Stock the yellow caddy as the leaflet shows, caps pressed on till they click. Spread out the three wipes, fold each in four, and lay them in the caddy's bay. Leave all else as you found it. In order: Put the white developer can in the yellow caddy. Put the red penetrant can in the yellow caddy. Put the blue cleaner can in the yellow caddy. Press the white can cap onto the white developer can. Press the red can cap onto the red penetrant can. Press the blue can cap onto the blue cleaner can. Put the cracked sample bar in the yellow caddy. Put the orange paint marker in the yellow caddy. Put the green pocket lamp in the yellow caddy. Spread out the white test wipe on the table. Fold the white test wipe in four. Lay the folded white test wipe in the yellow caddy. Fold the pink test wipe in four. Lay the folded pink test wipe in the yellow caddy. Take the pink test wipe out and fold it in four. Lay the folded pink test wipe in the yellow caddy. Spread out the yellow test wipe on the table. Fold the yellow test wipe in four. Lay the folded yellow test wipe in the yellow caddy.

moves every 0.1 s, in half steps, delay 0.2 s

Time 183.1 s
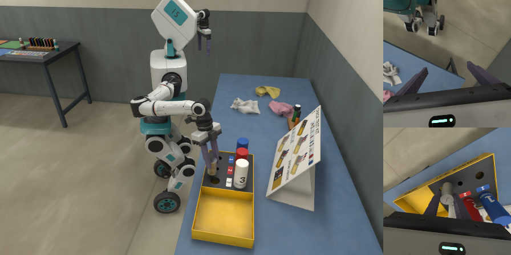C535 R523695460519596481571500570039e443648505 L520662729500600500457500590128e463627767

R507504476
R508504479
R506504482
R504504486
R502506492
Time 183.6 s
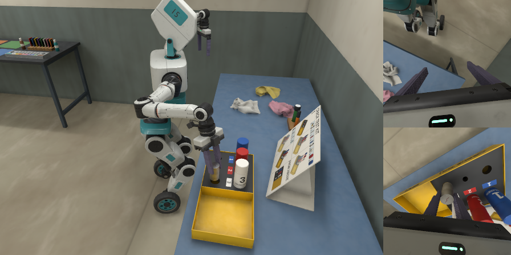C535 R524697454519596481571500570039e447648503 L520662729500600500457500590128e463627767

R502508497
R500508500
R500508500
R500508500
R499510502e501508498
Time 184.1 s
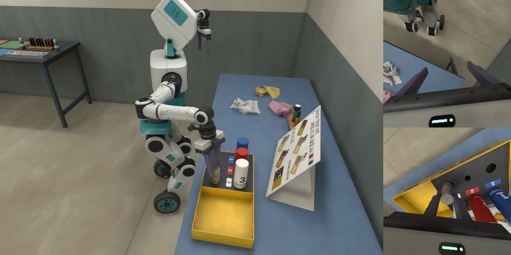C535 R525699453519596480571500570039e448648503 L520662729500600500457500590128e463627767

R499514502
R500518500
R500520500
R500522500
R500524500
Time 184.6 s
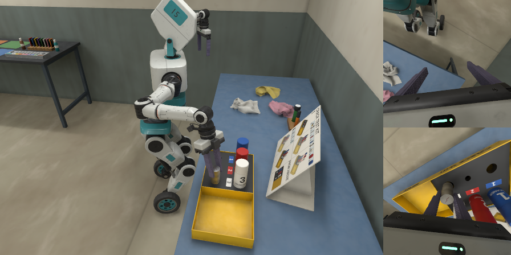C535 R525700453520596479571500570039e447649503 L519663730500600500457500590128e463627767

hold
hold
R501520498
R501518498
R501512498
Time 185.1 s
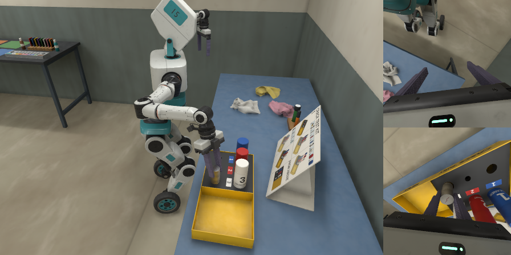C535 R525700453520596479571501570039e447649503 L519663730500600500457500590128e463628767

R501508498
R501502498
R500498500
R500496500
R501494503
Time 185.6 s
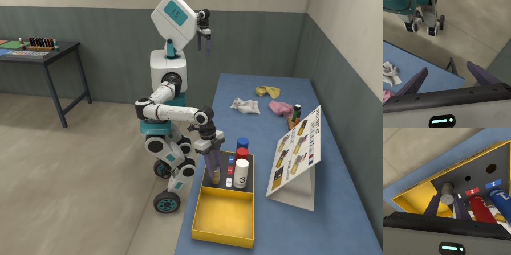C535 R525700453519596481571500570039e448649503 L520662729500600500457500590128e463628767

R500494504
hold
R499498502
hold
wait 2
R502500501
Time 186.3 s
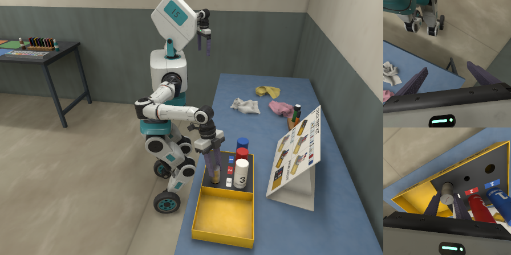C535 R525699453519596481571500570039e447649503 L520662729500600500457500590128e463627767

hold
R501502503
R499504502
R500506500
R500506500
hold
